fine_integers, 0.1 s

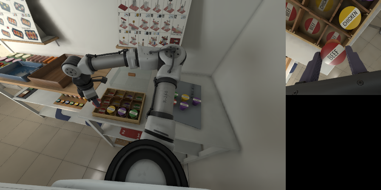R 554 287 105, 0 0 -100, -79 -61 0, 48. Base. Camera 248 5 534, 65 4 -76, 6 -100 0
55418,28661,10451,-28170,13898,-43,4827,0,0,0

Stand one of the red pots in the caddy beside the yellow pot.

55321,28603,9751,-28167,13888,-42,4625,1,-1,0
